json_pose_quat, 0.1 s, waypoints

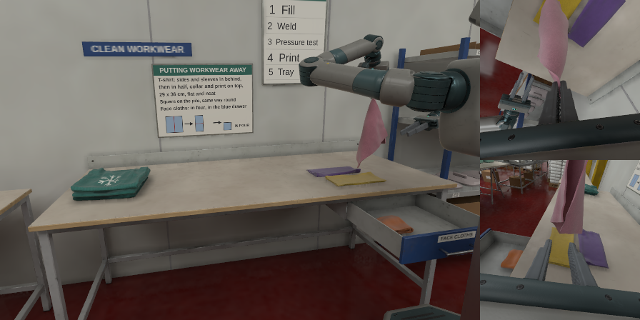R 571 -143 1036, -7 93 -37, 100 7 0, 33. L 586 53 1229, 32 -35 -88, 73 68 0, 3. Base. Camera -725 997 1285, 95 -19 -24, -20 -98 -2
{"right": {"position": [0.571, -0.143, 1.036], "rotation": [0.410, -0.566, -0.606, -0.381], "gripper": 0.033}, "left": {"position": [0.586, 0.053, 1.229], "rotation": [0.221, 0.388, 0.889, -0.098], "gripper": 0.003}, "base": [0.000, 0.000, 0.000]}

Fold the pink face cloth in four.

{"right": {"position": [0.579, -0.123, 1.041], "rotation": [0.434, -0.525, -0.641, -0.353], "gripper": 0.030}, "left": {"position": [0.586, 0.053, 1.230], "rotation": [0.193, 0.411, 0.887, -0.087], "gripper": 0.004}}
